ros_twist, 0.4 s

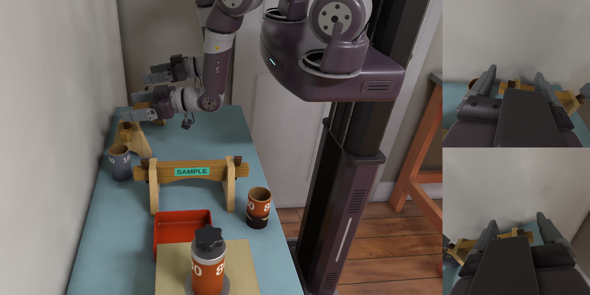R 466 -231 175, 96 -18 -23, -20 -98 -7, 85. L 507 -10 174, 95 -22 -23, -20 -98 9, 83. Base. Camera 381 890 644, -11 -82 -56, -99 11 4

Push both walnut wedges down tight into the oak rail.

right_twist: {linear: {x: -0.078, y: 0.015, z: 0.062}, angular: {x: 0.11, y: 0.54, z: 0.03}}
right_gripper: {position: 0.094}
left_twist: {linear: {x: -0.079, y: 0.018, z: 0.061}, angular: {x: 0.12, y: 0.54, z: -0.05}}
left_gripper: {position: 0.094}
cmd_vel: {linear: {x: 0.000, y: 0.000}, angular: {z: 0.000}}
